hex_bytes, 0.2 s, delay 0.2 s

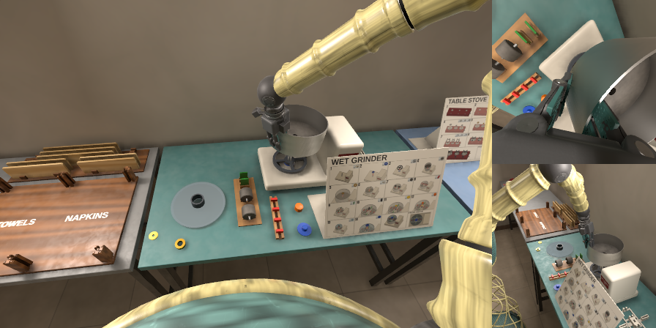R 118 535 623, 19 96 18, 73 -27 63, 19. Base. Camera 1614, 0 72 69, 100 0 0

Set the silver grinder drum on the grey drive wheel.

7FE7D086E7EE806802FFF800800800
